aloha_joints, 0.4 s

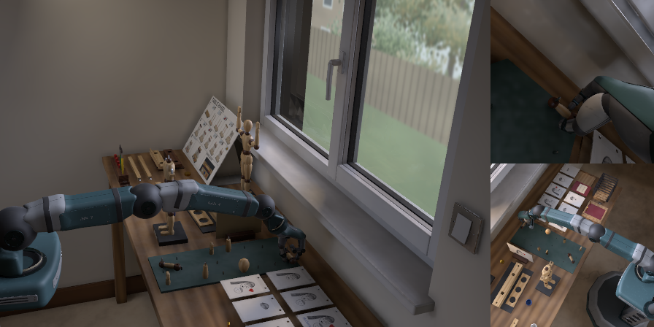R joints -8 78 29 35 0, 858 121 24, 2 0 -100, 99 13 2, 15, tips 15 26 125, 15 68 126, 7 43 74. Torso joints 560. Base. Camera 342 -1376 1004, 21 90 -39, 98 -21 4
[-0.131, 1.361, 0.504, 0.612, 0.002, 0.16, 0.015, 0.026, 0.125, 0.015, 0.068, 0.126, 0.007, 0.043, 0.074, 0.560, 0.000, 0.000, 0.000]

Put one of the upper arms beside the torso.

[-0.131, 1.361, 0.504, 0.613, 0.002, 0.05, 0.015, 0.033, 0.125, 0.016, 0.062, 0.126, 0.007, 0.043, 0.074, 0.560, 0.000, 0.000, 0.000]
